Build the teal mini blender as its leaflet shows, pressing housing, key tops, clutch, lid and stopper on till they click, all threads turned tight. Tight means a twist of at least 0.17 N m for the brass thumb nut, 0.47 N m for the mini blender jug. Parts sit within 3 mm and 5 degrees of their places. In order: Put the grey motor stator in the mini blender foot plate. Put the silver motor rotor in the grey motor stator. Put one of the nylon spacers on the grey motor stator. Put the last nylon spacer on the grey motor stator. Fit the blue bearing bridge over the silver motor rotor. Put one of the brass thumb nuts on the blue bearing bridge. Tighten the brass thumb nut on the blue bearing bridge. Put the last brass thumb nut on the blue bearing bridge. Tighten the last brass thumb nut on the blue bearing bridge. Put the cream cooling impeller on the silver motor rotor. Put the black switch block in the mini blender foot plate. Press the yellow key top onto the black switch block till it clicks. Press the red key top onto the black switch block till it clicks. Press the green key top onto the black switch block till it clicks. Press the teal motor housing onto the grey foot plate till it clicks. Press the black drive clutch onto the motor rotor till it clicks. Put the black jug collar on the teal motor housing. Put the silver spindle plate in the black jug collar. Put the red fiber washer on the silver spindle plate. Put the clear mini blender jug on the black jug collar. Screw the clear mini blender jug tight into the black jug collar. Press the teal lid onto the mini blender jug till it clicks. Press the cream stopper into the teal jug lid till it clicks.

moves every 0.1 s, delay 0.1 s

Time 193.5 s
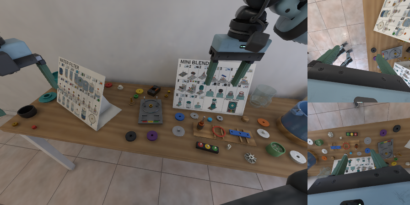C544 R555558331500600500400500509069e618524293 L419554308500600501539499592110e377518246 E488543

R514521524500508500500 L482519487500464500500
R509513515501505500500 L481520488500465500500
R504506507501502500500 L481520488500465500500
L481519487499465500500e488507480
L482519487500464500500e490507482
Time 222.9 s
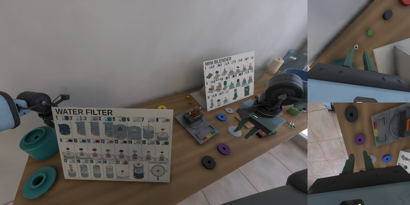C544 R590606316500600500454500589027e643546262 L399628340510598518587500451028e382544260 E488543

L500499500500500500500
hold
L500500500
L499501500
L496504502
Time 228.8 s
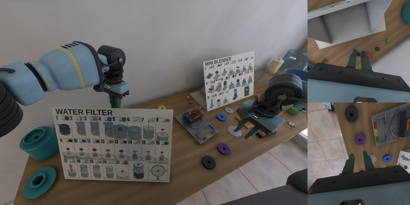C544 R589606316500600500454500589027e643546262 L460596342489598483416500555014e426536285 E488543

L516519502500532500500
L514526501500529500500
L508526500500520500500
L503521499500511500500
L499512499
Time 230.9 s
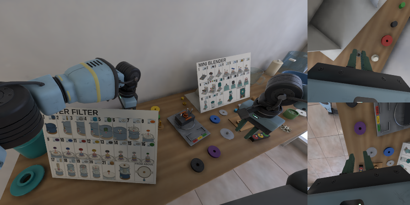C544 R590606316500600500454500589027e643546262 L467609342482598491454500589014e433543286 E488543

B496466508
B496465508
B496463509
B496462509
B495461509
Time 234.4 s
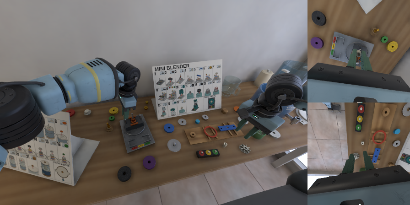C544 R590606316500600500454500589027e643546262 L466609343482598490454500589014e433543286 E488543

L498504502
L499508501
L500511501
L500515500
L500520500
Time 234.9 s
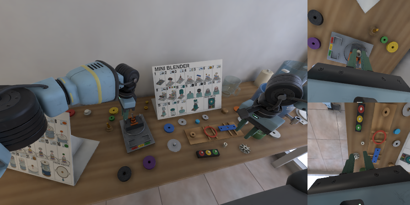C544 R590606316500600500454500589027e643546262 L465613344482598490454500589014e434546286 E488543

L500523500
L500518500
L501512500
L500505500
hold
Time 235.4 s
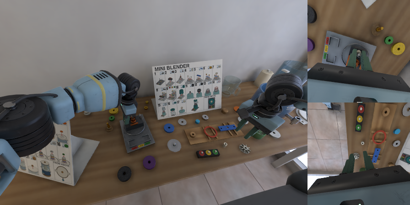C544 R590606316500600500454500589027e643546262 L465622344482598490454500589014e435550286 E488543

hold
L500501500500500500509
hold
hold
hold
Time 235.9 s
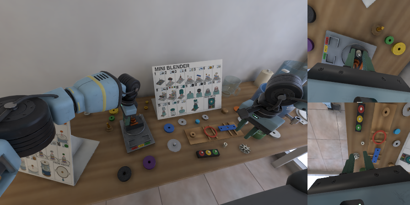C544 R590606316500600500454500589027e643546262 L465622344482598491454500589023e435550286 E488543

R500503501 L501496500
R500508502 L502488501
R499518504 L504477502
R499530506 L507466502
R498537507 L508462492500496499500
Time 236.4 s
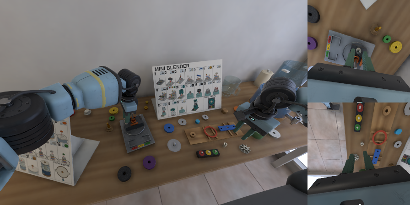C544 R589613318500600500454500589027e643547264 L467613345482598491454500589023e436546286 E488543

R498538508500500499500 L506466474501490499500
R498532507 L501474459501486498500
R499523505 L496481451501485498500
R499513503 L490485448501484498500
R500505501 L484489448500484498500e453485481
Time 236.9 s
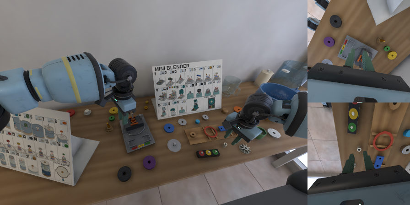C544 R589628321501600500453501588027e640550269 L467599324487599490435499576023e416535281 E488543

R500501500 L478493449500484498500
L473496451501484498500
L469497454501484498500
L464499458501484498500
L460501462501484499500
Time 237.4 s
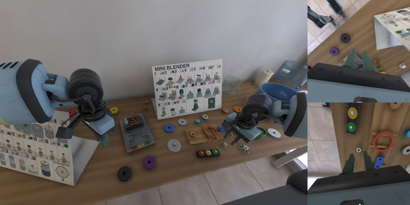C544 R589628321501600500453500588027e640550269 L453596299493599491416500554023e390531267 E488543

L457503465501484499500e457500457
L455503470501484499500
L452504475502484499500
L450505480502484499500
L449506485502485500500
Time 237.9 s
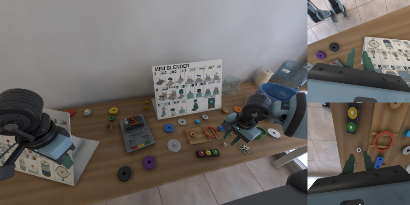C544 R589628321501600500453501589027e640550269 L431598285498600493404500530023e373532246 E488543

L447507490501485500500
L447507496502485500500e483509456
L446508502502484500500e489507462
L446508507502484500500e493507470
L448508512502485501500e496506481
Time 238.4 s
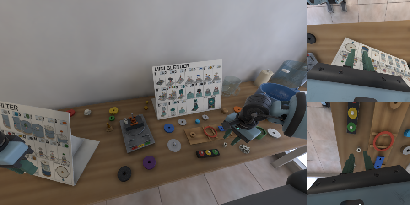C544 R589628321501600500453500589027e640550269 L399603283501600496400501498023e361539218 E488543

L451508518503486501500
L459507520503487501500
L472506517502490501500
L485504512501495501500
hold
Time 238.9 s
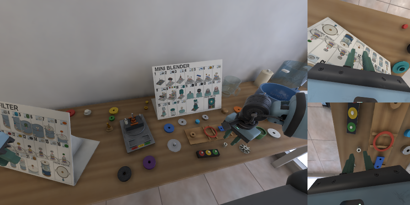C544 R589629321501600500453501589027e640550269 L380606291500600500402500478023e361541217 E488543

hold
L501500500500500500500
hold
R499505500
R498515500
R498523500
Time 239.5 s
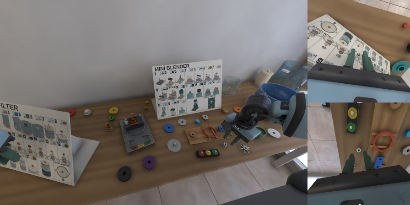C544 R588630321501600500453501589027e639551270 L380606291500600500402500478023e361541218 E488543

R499525500
R500520500
R500510500
R500503500
hold
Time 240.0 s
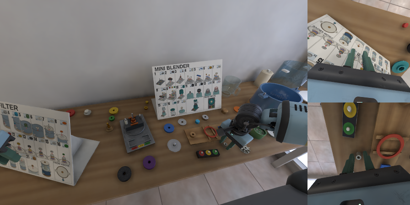C544 R588639321501600500453501588027e638554272 L380606291500600500402500478023e361541217 E488543

hold
R500499500500500500497
hold
R500500500500500500497
R500500500500500500497
R500500500500500500497
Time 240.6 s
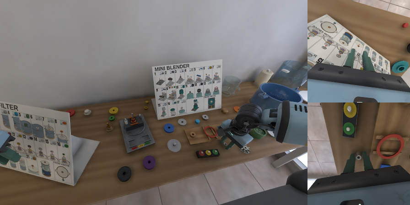C544 R588639321501600500453501588021e638554272 L380606291500600500402500478023e361541218 E488543

R500500500500500500497
R500500500500500500497
R500500500500500500497
R500500500500500500497
R500500500500500500497
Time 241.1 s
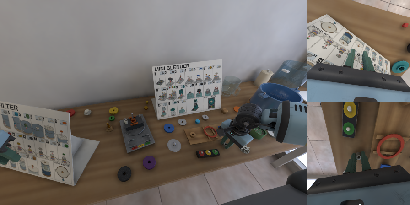C544 R588639321501600500453500588015e638554272 L380606291500600500402500478023e361541217 E488543

hold
R500500500500500500497
R500497500
R500489500
R500478500
R500467500
R495463501
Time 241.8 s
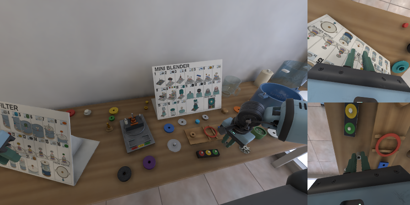C544 R588633321501600500453500588014e639551270 L380606291500600500402500478023e361541217 E488543

R484466504e497492507
R472473508e489494520
R460478512e481497531
R453482514e475498537
R450484514e471498538
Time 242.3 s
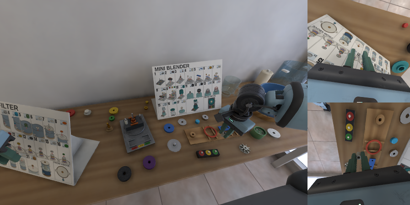C544 R577618324501600500453500589014e635549277 L380606291500600500402500478023e361541218 E488543

R449486514e468498537
R449488514e464498536
R449489514500499500500e461499534
R449489514e459498531
R449490514e458497528
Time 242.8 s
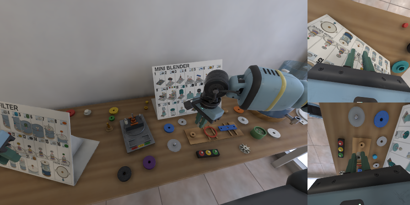C544 R550611332501600500453501588014e617548297 L380606291500600500402500478023e361541217 E488543

R449491514e457496525
R449492514
R449492515
R448493515
R448495514
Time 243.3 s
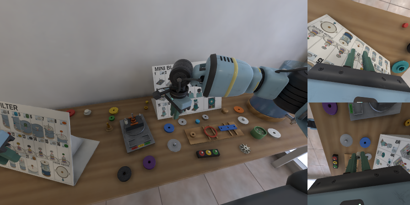C544 R520606340501600500453501588014e587546311 L380606291500600500402500478023e361541217 E488543

R449497514
R449498514
R450501514
R454504513
R465508510
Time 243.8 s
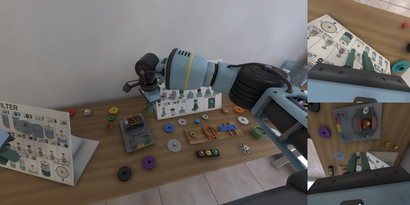C544 R495605347501600499453501588014e563546314 L380606291500600500402500478023e361541217 E488543

R480511506
R492511503
R498506502
hold
hold
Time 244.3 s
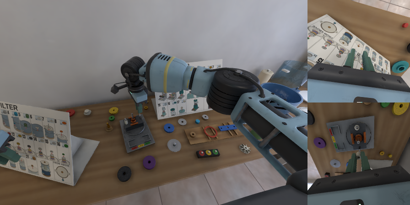C544 R484609350501600500453501588014e550549313 L380606291500600500402500478023e361541217 E488543

hold
R500505501
R500510502500500501500
R500511502
R501510502
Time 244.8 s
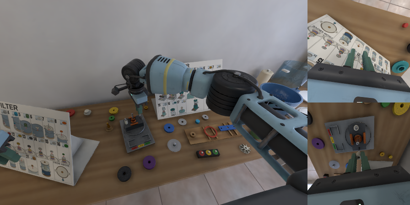C544 R484612350500600500453500588014e551551312 L380606291500600500402500478023e361541217 E488543

R500512500
R500515500
R500519500
R500522500
R500519500
